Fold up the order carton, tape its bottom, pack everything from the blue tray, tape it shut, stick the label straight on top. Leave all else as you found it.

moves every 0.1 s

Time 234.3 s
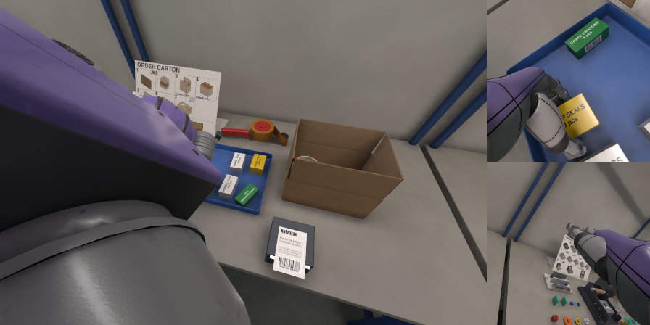C547 R645566230533587537557450565030t555604574i526644597m504653602r482647595e578518134 L468641357536593502588467465065t515494624i521413626m504414625r488412622e423535333 E551548

hold
Lt500497500i500502500m500503500r500502500
Lt500495500i500504500m500505500r500505500
Lm500505500
Lt500495500i500504500m500505500r500505500
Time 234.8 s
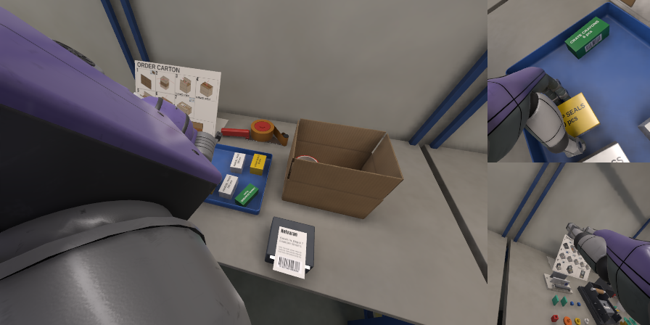C547 R645566230533587537557450565030t555604574i526644597m504653602r482647595e578518134 L468641357536593502588467465058t515490624i521416626m504418625r488416622e424535333 E551548

Lt500496500i500505500m500505500r500505500
Lt500496500i500505500m500505500r500505500
Lt500501500i500505500m500499500r500505500
Li500501500m500501500r500506500
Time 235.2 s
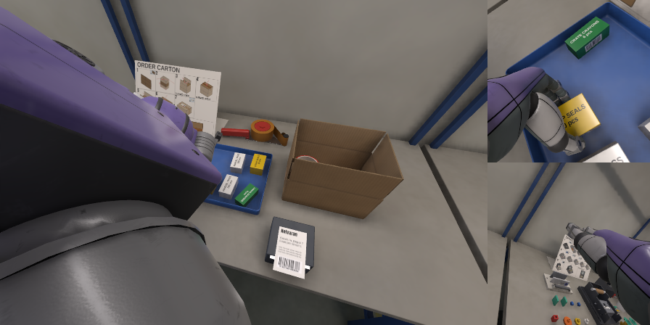C547 R645566230533587537557450565030t555604574i526644597m504653602r482647595e578518134 L468641357536593502588467465053t515488625i521421626m504421626r488422622e424535333 E551548

Lt500494499i500502499m500502499
Lt500487499i499504499m500504499r500501499
L500497500t500485499i499507499m500504499r500503499
L500486500t500487499
